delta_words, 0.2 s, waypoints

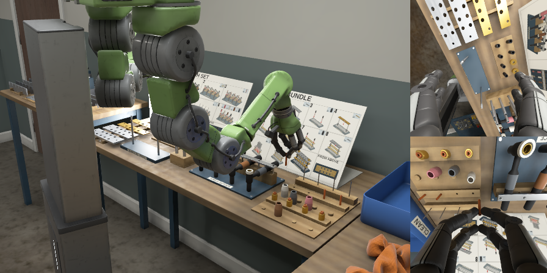R 275 528 1257, 25 94 24, -71 0 71, 2, tips 18 -7 147, 18 12 147, -18 5 147, -18 -8 147. L -257 460 1661, 0 100 0, 92 0 40, 126, tips 18 74 147, 18 -74 147, -18 -74 147, -18 74 147. Base. Camera 1529, 0 35 93, 100 0 0

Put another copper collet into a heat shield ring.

R left 62 up 1 away 28 tipaway 0 close 2t500504499i500494498m500496498r500504499 L right 0 B500500500
